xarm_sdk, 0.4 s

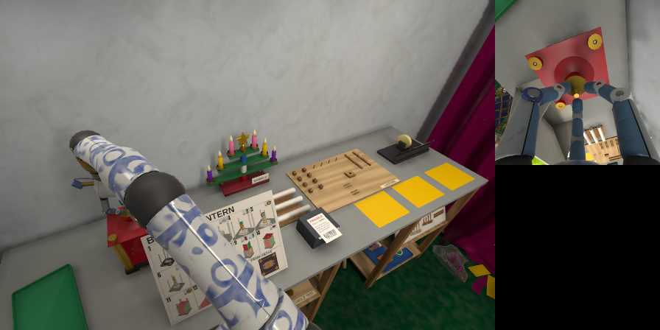R 645 235 255, 7 -4 -100, 64 -77 7, 25, tips 0 -20 147, 17 10 146, -18 10 147. Base. Camera 16 113 857, 68 -34 -65, -45 -89 0
arm.set_servo_cartesian([645.2, 235.1, 255.5, 175.9, -1.5, 39.7])
arm.set_gripper_position(148)
arm.move_thumb(0.0, -20.5, 146.8)
arm.move_index(17.5, 10.1, 146.3)
arm.move_middle(-17.6, 10.2, 146.8)
base.move(0.0, 0.0, 0.0)

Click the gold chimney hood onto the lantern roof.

arm.set_servo_cartesian([602.7, 235.2, 307.3, 175.9, -1.5, 39.7])
arm.set_gripper_position(217)
arm.move_thumb(0.0, -28.9, 146.8)
arm.move_index(24.4, 14.1, 146.3)
arm.move_middle(-24.6, 14.1, 146.8)
base.move(0.0, 0.2, 0.0)
